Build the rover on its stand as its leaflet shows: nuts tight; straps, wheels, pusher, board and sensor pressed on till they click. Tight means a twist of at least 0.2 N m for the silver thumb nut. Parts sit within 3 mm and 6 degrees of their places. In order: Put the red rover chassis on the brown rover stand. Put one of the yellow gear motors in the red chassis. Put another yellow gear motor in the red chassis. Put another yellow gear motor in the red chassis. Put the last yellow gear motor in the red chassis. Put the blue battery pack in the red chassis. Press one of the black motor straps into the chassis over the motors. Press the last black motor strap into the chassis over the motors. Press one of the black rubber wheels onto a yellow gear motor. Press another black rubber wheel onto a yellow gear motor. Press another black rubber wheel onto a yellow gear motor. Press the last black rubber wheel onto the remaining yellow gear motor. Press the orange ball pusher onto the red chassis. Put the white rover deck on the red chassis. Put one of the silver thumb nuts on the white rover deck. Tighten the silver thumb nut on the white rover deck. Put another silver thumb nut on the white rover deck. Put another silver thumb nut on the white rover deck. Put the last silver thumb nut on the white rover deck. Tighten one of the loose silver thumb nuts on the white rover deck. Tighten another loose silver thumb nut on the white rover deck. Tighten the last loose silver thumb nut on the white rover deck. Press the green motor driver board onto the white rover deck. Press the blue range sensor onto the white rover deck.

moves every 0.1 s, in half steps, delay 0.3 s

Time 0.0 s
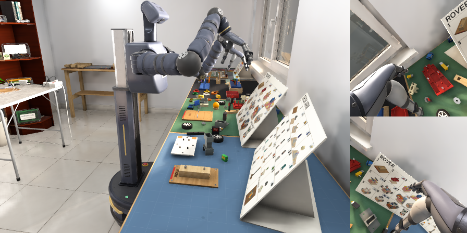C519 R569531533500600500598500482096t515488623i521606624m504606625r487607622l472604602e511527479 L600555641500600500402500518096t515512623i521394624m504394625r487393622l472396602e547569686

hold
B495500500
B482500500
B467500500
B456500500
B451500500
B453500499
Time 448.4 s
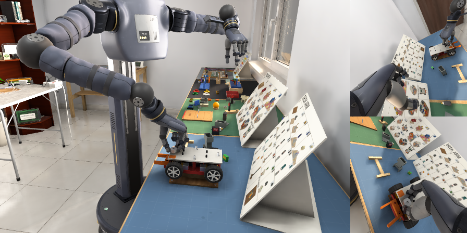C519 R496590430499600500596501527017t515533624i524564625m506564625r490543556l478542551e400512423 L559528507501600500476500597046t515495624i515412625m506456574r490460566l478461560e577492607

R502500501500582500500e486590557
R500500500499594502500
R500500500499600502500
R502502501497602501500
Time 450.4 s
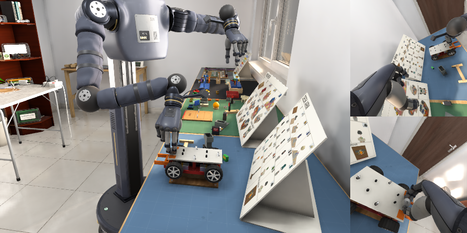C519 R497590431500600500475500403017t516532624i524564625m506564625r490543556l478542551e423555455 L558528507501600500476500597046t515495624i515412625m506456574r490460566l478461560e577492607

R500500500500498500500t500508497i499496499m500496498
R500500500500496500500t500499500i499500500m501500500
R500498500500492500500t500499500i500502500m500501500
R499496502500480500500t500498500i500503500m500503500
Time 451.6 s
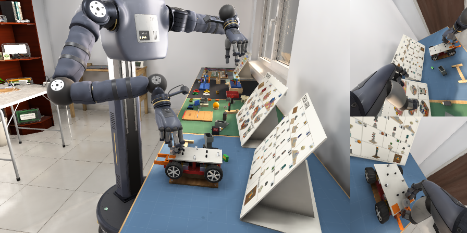C519 R496590431499600500560501420036t515522624i524573625m506573625r490540560l479539555e399539440 L558528507501600500476500597046t515495624i515412625m506456574r490460566l478461560e577492607

R498500496501412498500r500500502l500500503
R500498493501424498500r500500502
R500498496503428499500t500499500r500500502
R500498496503426499500r500500502
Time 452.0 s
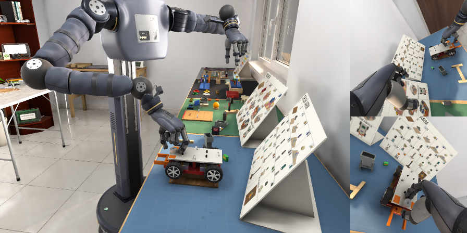C519 R496590431498600500598502482036t515521624i524573625m507573625r490540563l478539558e395523430 L558528507501600500476500597046t515495624i515412625m506456574r490460566l478461560e577492607

R502498497501426498500
R503498499501424498500
R503500499500412500500
R503500499500400500500
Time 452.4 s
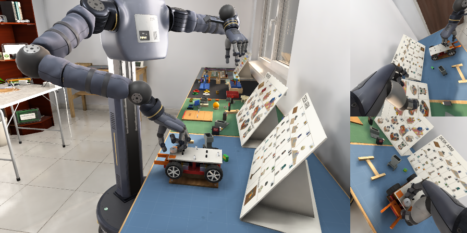C519 R496590430499600500593501537037t515521624i524573625m507573625r490540566l478539559e400519425 L558528507501600500476500597046t515495624i515412625m506456574r490460566l478461560e577492607

R503498499502394501500
R503498499502394501500
R503500499500396500500e603492500
R503500499499404502500e593480501
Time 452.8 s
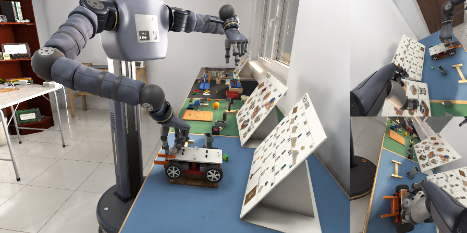C519 R496590430500600499557501582037t515521624i524573625m507573625r490540566l478539559e411521425 L558528507501600500476500597046t515495624i515412625m506456574r490460566l478461560e577492607

R501502498499432502500
R498504499499464502500
R497504501499486502500
R498500499497496501500
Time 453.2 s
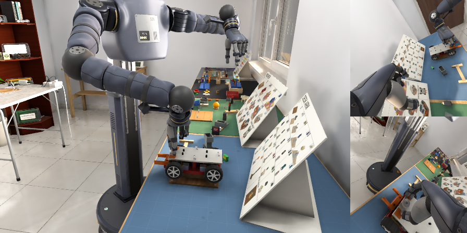C519 R497590430501600500484500599037t515521624i524573625m507573625r490540566l478539559e432520424 L559528507501600500476500597046t515495624i515412625m506456574r490460566l478461560e577492607

hold
hold
hold
hold
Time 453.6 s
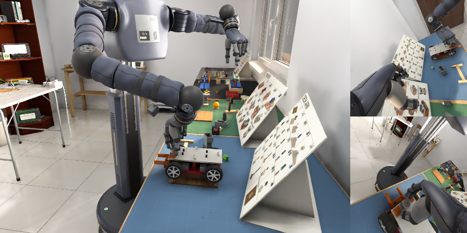C519 R497590430500600500468500595037t515521624i524573625m507573625r490540566l478539559e436519425 L558528507501600500476500597046t515495624i515412625m506456574r490460566l478461560e577492607

hold
Rt500507500i500493500m500492500
Rt500511500i500489500m500489500
R501500498502502501500t500511500i500490500m500489500
Rt500503500i500499500m500499500
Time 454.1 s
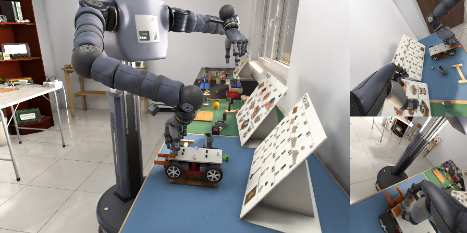C519 R497590430500600499468501595034t515522624i524571625m507571625r490540566l478539559e436519425 L558528507501600500476500597046t515495624i515412625m506456574r490460566l478461560e577492607

R500500500500506500500t501511496i499496498m499495497r500501498l501500499
R500502500498514499500t502522491i498489496m499489494r500500497l501500497
R500500500500532500500t503527489i498486495m499487494r500500497
R497500501500550500500t502519494i498488497m500489496r500500497l501500497e458500493
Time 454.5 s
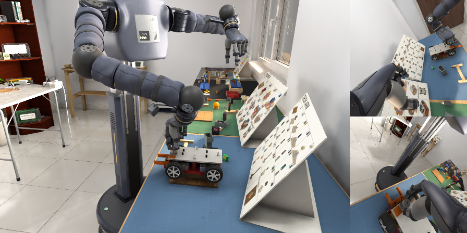C519 R497590430500600500469500595020t515530624i524565625m507565626r490540566l478539559e437519425 L559528507501600500476500597046t515495624i515412625m506456574r490460566l478461560e577492607

R497500501500574500500t502517494i498489497r500500497l501501498
R497500501500594500500t502518494r500500497l501501498
R497500501498602499500t502520493i498489496m499489496r500500497l500500498
R498500499499604497500t503522492l500500498e401492500
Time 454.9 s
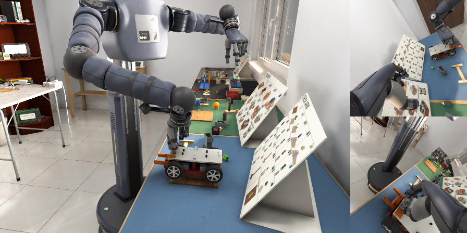C519 R497590430499600500499500600016t515532623i524563625m506564624r490540562l479539556e431520424 L559528507501600500476500597046t515495624i515412625m506456574r490460566l478461560e577492607

R498500499501596498500t503524491i498488496m499488495r500501497l500500498
R497500501500588500500t503523491l500501498
R497502501498582499500t503522492
R499502502498578499500e453498511
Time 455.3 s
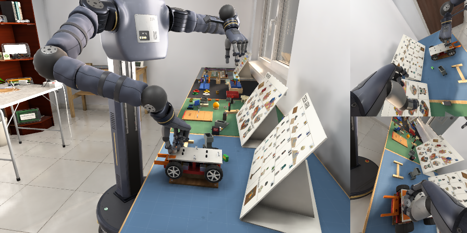C519 R496590430499600500568501573016t515532623i524563625m506563625r490540559l479540553e411520424 L558528507501600500476500597046t515495624i515412625m506456574r490460566l478461560e577492607

R498500503500574500500t503520493i498489497m500489496r499501499l500501499e459526524
R500500504501576498500e465556542
R501500503500580500500e472582560
R501502503500586500500t504519494i498491497m500490496r500502499e489598575
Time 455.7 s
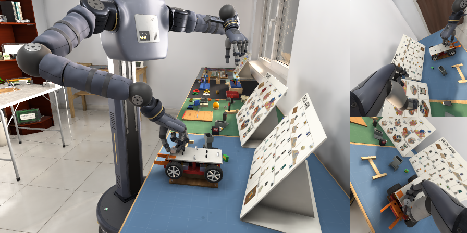C519 R496590431499600500599501515016t514532623i524563625m506563625r490541557l479541551e397520427 L559528507501600500476500597046t515495624i515412625m506456574r490460566l478461560e577492607

R500502500499596502500t504518494m499491496
R500500500499598502500t504517494
R500500500497578501500
R500500500497554501500
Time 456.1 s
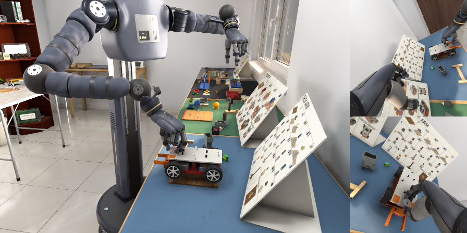C519 R496590431500600501588500452016t514532624i524563625m506563625r490543556l478542551e394538441 L558528507501600500476500597046t515495624i515412625m506456574r490460566l478461560e577492607

R500502500499538502500t506518494
R500500500501530503500
R500500500501524503500t507519494
R500500500500520500500
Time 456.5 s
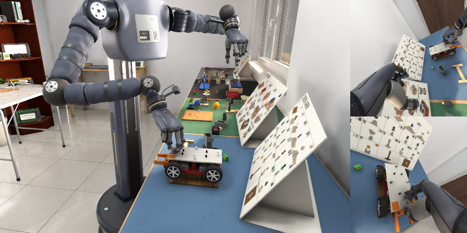C519 R496590431501600500560500420016t512531623i524562625m506563625r490543556l478542551e399547449 L559528507501600500476500597046t515495624i515412625m506456574r490460566l478461560e577492607

R499500502500520500500
R499500502499520502500
R498500499499518502500
R498500499500516500500
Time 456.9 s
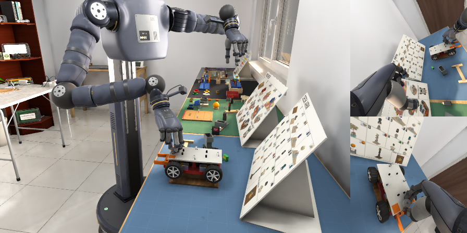C519 R497590431501600500543500410016t512531623i524562625m506564625r490543556l478542551e404552453 L559528507501600500476500597046t515495624i515412625m506456574r490460566l478461560e577492607

R498500499500516500500t509518494
R500500500500516500500
R500500500500514500500
R498500499500514500500
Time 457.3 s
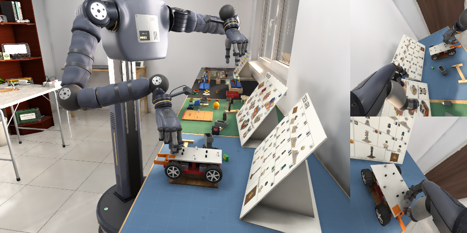C519 R497590431500600500532500405016t512532623i524562625m506564625r490543556l478542551e408554456 L559528507501600500476500597046t515495624i515412625m506456574r490460566l478461560e577492607

R498500499500514500500
R500500500500512500500t510519494
R500500500499512502500
R498500499500510500500
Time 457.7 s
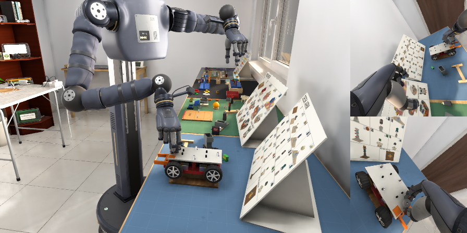C519 R497590431501600500524500403016t512531623i524562625m506564625r490543556l478542551e410555457 L559528507501600500476500597046t515495624i515412625m506456574r490460566l478461560e577492607

R498500499500506500500
Rt511519493
hold
hold
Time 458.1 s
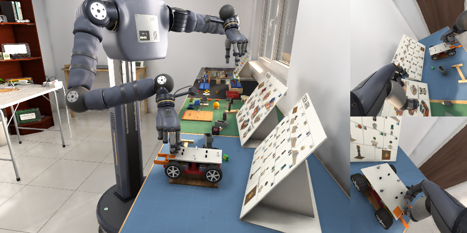C519 R497590431500600500517500401016t512531623i524562625m505564625r490543556l478542551e412556459 L559528507501600500476500597046t515495624i515412625m506456574r490460566l478461560e577492607

Rt511519493i497490496
hold
Rt503519493m500489495
Rt502521492
Ri498490496m500488495
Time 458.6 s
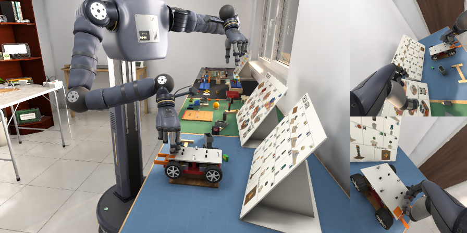C519 R497590431500600500517500401015t520532623i523561624m505564625r490543556l478542551e412556459 L559528507501600500476500597046t515495624i515412625m506456574r490460566l478461560e577492607

Rt502522492
Rt501517494i499492497m500491496
Rt500506498i500497499m500497499
Rt500499500i500501500m500501500
Rt500498500i499502500m500502500
Rt500497500i499503500m500503500
Rt500497500i499504500m500504500
Rt498493500i500507500m500505500r500498504l500499504
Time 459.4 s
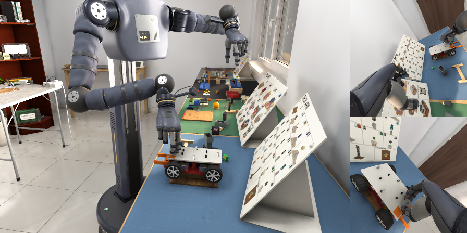C519 R497590431500600500516500401019t519530623i524563624m505565625r490543556l478542551e412556459 L559528507501600500476500597046t515495624i515412625m506456574r490460566l478461560e577492607

Rt497493501i501507501m501504501r500499503l500499503
Ri501504501r500498507l501498506
Rm501502500r500499504l500499503
Rr500500504l500500503
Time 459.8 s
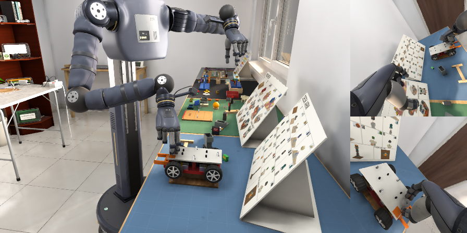C519 R496590431500600500516500401029t518525624i523569625m505570625r490542558l478541553e412556459 L558528507501600500476500597046t515495624i515412625m506456574r490460566l478461560e577492607

Rt499500500r500500502l500500502
R500498500r500500502
R500488500
R500476500r500500502l501500501
R500472500r500499501
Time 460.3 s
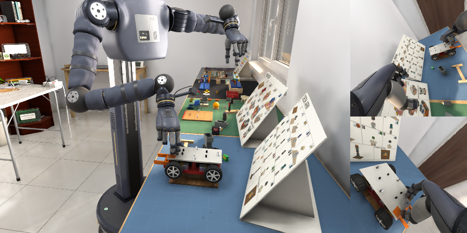C519 R496590431500600500516500401036t515521624i524572625m506572625r490541564l478540558e412556459 L558528507501600500476500597046t515495624i515412625m506456574r490460566l478461560e577492607

R500474500r500499501
R500486500
hold
hold
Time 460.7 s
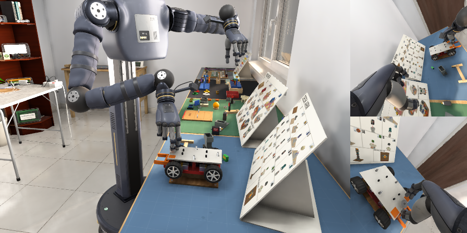C519 R496586431500600500516500401036t515521624i524572625m506572625r490541566l479540559e413556458 L559528507501600500476500597046t515495624i515412625m506456574r490460566l478461560e577492607

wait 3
Le499512497
Le499528494
Le498538496
R500498500 Le496544491
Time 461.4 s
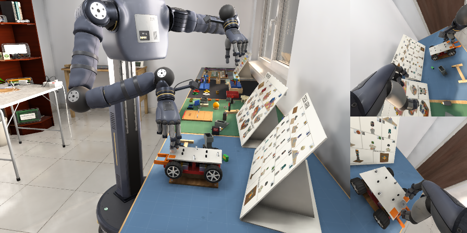C519 R496584431500600500516500401036t515521624i524572625m506572625r490540566l479540559e413556457 L559528507501600500476500597046t515495624i515412625m506456574r490460566l478461560e577492607

Le495546485
Le493554484
Le490560482
Le487562476
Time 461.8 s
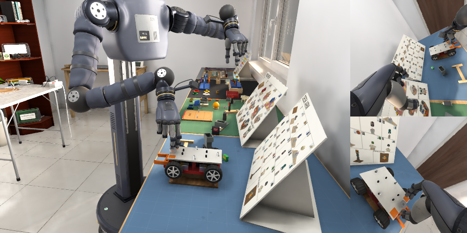C519 R496584431500600500516500401036t515521624i524572625m506572625r490540566l479540559e413556457 L558528507501600500476500597046t515495624i515412625m506456574r490460566l478461560e576499606

Le484564472
Le481568465
Le476572459
Le473572453
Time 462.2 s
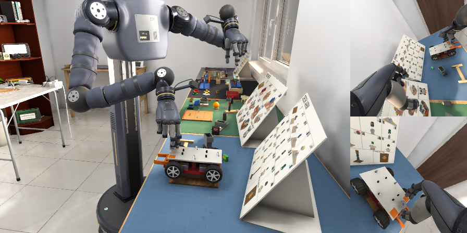C519 R496584431500600500516500401036t515521624i524572625m506572625r490540566l479540559e413556457 L559528507500600500476500597046t515495624i515412625m506456574r490460566l478461560e574512602

Le469570448
Le463568442
Le465556446
hold
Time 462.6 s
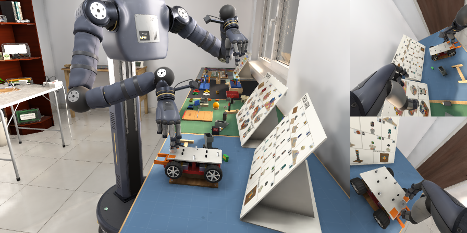C519 R496584431500600500516500401036t515521624i524572625m506572625r490540566l479540559e413556457 L559528507500600500476501597046t515495624i515412625m506456574r490460566l478461560e567531591

hold
hold
hold
Lt500501500i500498500m500500503
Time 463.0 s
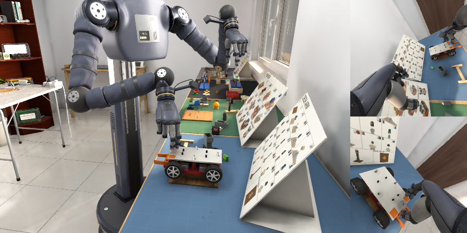C519 R496584431500600500516500401036t515521624i524572625m506572625r490540566l479540559e413556457 L558528507501600500476500597046t515495624i515412625m506456574r490460566l478461560e562538584

Lt500506501i503492501m499496521
Lt500512500i506487500m499475543
Lt500515499i506489500m500451545
Lt500511498i506491498m501443528
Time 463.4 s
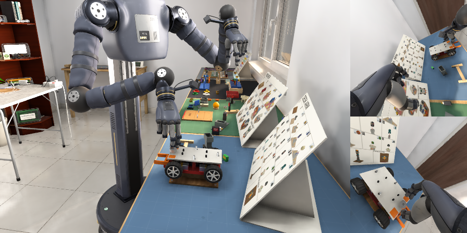C519 R496584431500600500516500401036t515521624i524572625m506572625r490540566l479540559e413556457 L559528507501600500476500597047t515496624i515410625m506457576r490460566l478461560e562538584

Lm501467509
Lm501481500
hold
R498498499 L501500503t500497501i500501500m500502499
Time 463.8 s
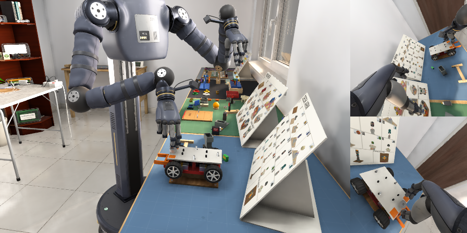C519 R496584431500600500516500401036t515521624i524572625m506572625r490540566l479540559e413556457 L559528507501600500476500597095t515511623i523397625m506404626r490460566l478461560e562538584

R491488492500492500500 L508502521t500489501i500510500m500511499e503488537
R482474484500482500500 L518508544t500489501m500511500e506470586
R471470475500472500500 L527524566499502502500t500487500i500507499m500512500e491464626
R463474468500466500500e432458458 L531542583t500489500i500508499m500512500e460482635
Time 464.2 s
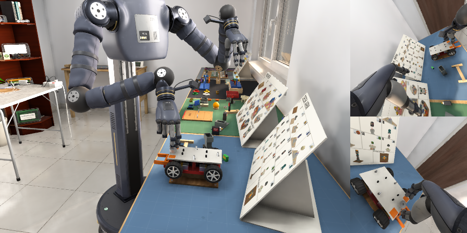C519 R496583430500600500518500402036t515521624i524572625m506572625r490540566l479540559e412555457 L559528509501600500476500597092t515508624i524402627m506401625r490460566l478461560e563537587

R461478464500462500500 L533550588500502500500t500487500i500511500m500512500e432500618
R459480463500462500500 L535552587t500487500i500511500m500512500e419512594
R459480463502462501500 L537552586502502501500t500489500i500512500m500510500e415520574
R461480464503462499500 L535554587502502501500t500492500i500505500m500505500e414524555
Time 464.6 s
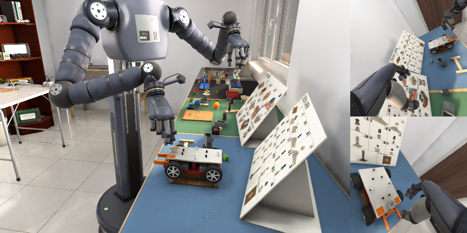C519 R489578424500600500542500409036t515521624i524572625m506572625r490540566l479540559e399547448 L566536525500600499477501597062t515493624i524415626m506416625r490460566l478461560e555533614

R461480464501464498500 L534554589t500498500i500505500m500503500e415524544
R460480466500464500500 L532554590503502499500t500498500m500502500e418520534
R461478464500462500500 L529554590t500497499i500504499m500503499l501500499
R461480464501464498500 L526556588502502501500t500499500i500501500m500501500l501500500
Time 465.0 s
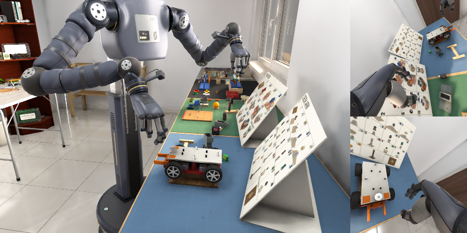C519 R480573416500600500566500425036t515521624i524572625m506572625r490540566l479540559e383533442 L574547545500600499478501598042t515482624i524424626m506425625r490460566l478461560e536538628

R468484471501472498500 L522556586
R478488479500480500500 L519554587500502500500
R488494488500488500500 L515554587
L512556584503502499500
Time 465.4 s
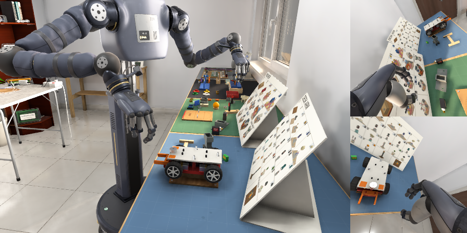C519 R472569409500600500583500444036t515521624i524572625m506572625r490540566l479540559e373517439 L580559564499600500480500598039t515480624i524427625m506426625r490460566l479461560e520540633

R500500500 L507554584503504499500
L504554585
L501554583
L497554581502502501500
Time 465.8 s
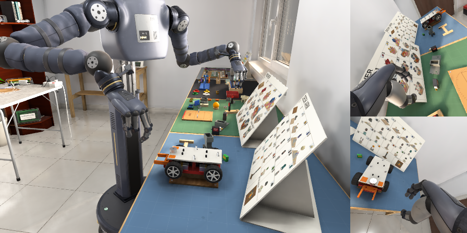C519 R470568407500600500586500449036t515521624i524572625m506572625r490540566l479540559e371514438 L582571583500600500482500598039t515481624i524427626m506426625r490460566l479461560e510540636

L496552580
L495554581500502500500
L495552581500502500500
L494554578
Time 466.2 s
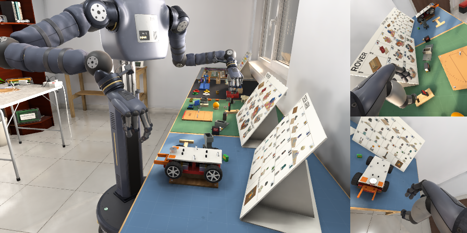C519 R470568407500600500586500449036t515521624i524572625m506572625r490540566l479540559e371514438 L582583601499600500483500599039t515481624i524427626m506426625r490460566l479461560e505539637

L497556571503502499500
L497558559
L498556538500502500500
L498550518
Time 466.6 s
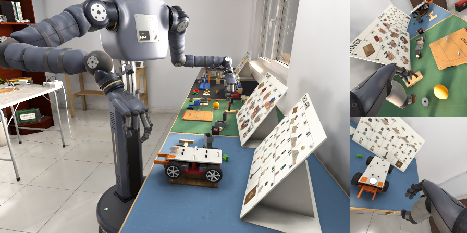C519 R470568408500600500586500449036t515521624i524572625m506572625r490540566l479540559e371514438 L581595618499600500484500599039t515481624i524427626m506426625r490460566l479461560e504539638

L500530504
hold
L500500500
hold
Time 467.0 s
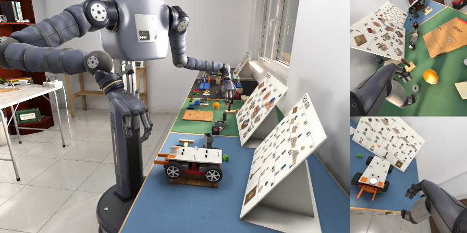C519 R470568408500600500586500449036t515521624i524572625m506572625r490540566l479540559e371514438 L581605624499600499485501599039t515481624i524427626m506426625r490460566l479461560e506540636

hold
hold
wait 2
L498514499
L499528497
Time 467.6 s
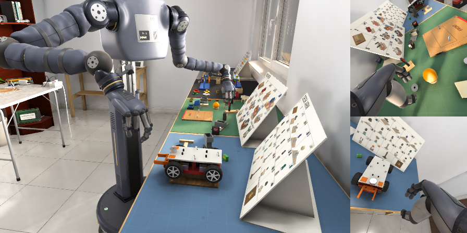C519 R470568408500600500586500449036t515521624i524572625m506572625r490540566l479540559e371514438 L581606624499600500485500599039t515481624i524427626m506426625r490460566l479461560e506540636

L499534497
L501530498
L501518498
L500506500501500498500
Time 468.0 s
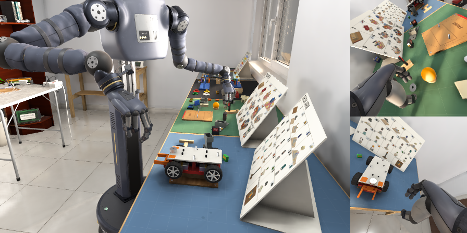C519 R470568407500600500586500449036t515521624i524572625m506572625r490540566l479540559e371514438 L581610623499600500485500599039t515481624i524427626m506426625r490460566l479461560e507542634

Lt500499500
hold
Lt500496500i500505500m500504500
Lt500495500i500506500m500505500
